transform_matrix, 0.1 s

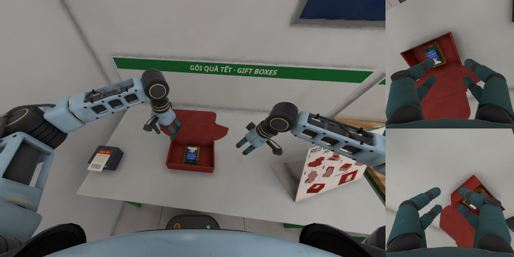R 412 -229 220, 13 14 -98, -61 79 3, 29, tips 19 -23 131, 19 23 131, -19 23 131, -19 -23 131. L 449 105 280, 0 0 -100, 46 89 0, 51, tips 19 33 131, 19 -34 131, -19 -34 131, -19 34 131. Base. Head 0 52. Camera 129 -1 710, 61 0 -79, 0 -100 0
right matrix: -0.783 -0.608 0.128 0.412 -0.593 0.793 0.138 -0.229 -0.185 0.033 -0.982 0.220; gripper: 0.029; thumb: 0.019 -0.023 0.131; index: 0.019 0.023 0.131; middle: -0.019 0.023 0.131; ring: -0.019 -0.023 0.131
left matrix: -0.889 0.458 0.003 0.449 0.458 0.889 0.000 0.105 -0.003 0.002 -1.000 0.280; gripper: 0.051; thumb: 0.019 0.033 0.131; index: 0.019 -0.034 0.131; middle: -0.019 -0.034 0.131; ring: -0.019 0.034 0.131
base: 0.000 0.000 0.000
head: 0.000 0.907

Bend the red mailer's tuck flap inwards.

right matrix: -0.550 -0.816 0.178 0.446 -0.773 0.578 0.261 -0.213 -0.316 0.007 -0.949 0.239; gripper: 0.030; thumb: 0.019 -0.022 0.131
left matrix: -0.598 0.801 0.002 0.461 0.801 0.598 -0.001 0.064 -0.002 0.001 -1.000 0.326; gripper: 0.042; thumb: 0.019 0.028 0.131; index: 0.019 -0.029 0.131; middle: -0.019 -0.029 0.131; ring: -0.019 0.029 0.131
head: -0.002 0.907
